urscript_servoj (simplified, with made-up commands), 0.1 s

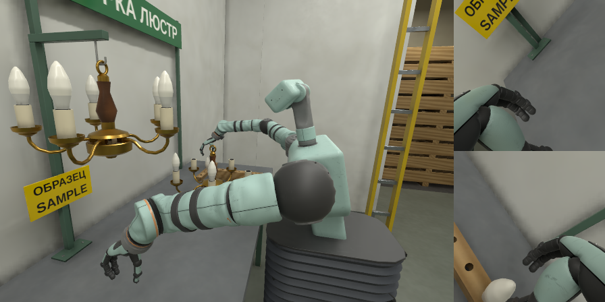R joints 97 84 -91 61 137 -56 -8, 646 -498 125, 0 0 -100, 97 22 0, 46, tips 12 10 104, 20 68 105, 6 69 106. L joints 46 114 -50 107 104 -37 30, 498 482 86, 0 0 -100, -100 0 0, 45, tips 12 -10 104, 20 -68 105, 6 -68 105. Torso joints 153. Base. Camera 162 852 498, 25 -94 -24, -97 -26 2
right: servoj([1.6899, 1.4699, -1.5923, 1.0608, 2.3877, -0.9817, -0.1454])
right: rq_move(110)
right: set_thumb([0.012, 0.010, 0.104])
right: set_index([0.020, 0.068, 0.105])
right: set_middle([0.006, 0.069, 0.106])
left: servoj([0.8050, 1.9814, -0.8695, 1.8741, 1.8190, -0.6495, 0.5176])
left: rq_move(112)
left: set_thumb([0.012, -0.010, 0.104])
left: set_index([0.020, -0.068, 0.105])
left: set_middle([0.006, -0.068, 0.105])
set_torso([0.153])
set_base([0.000, 0.000, 0.0000])

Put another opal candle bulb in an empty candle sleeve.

right: servoj([1.6590, 1.4603, -1.5827, 1.0538, 2.3951, -0.9614, -0.1754])
right: rq_move(109)
right: set_thumb([0.012, 0.011, 0.104])
left: servoj([0.8053, 1.9806, -0.8691, 1.8738, 1.8187, -0.6504, 0.5182])
left: set_thumb([0.012, -0.011, 0.104])
left: set_index([0.020, -0.069, 0.105])
left: set_middle([0.005, -0.068, 0.105])
set_base([0.000, 0.000, -0.0002])
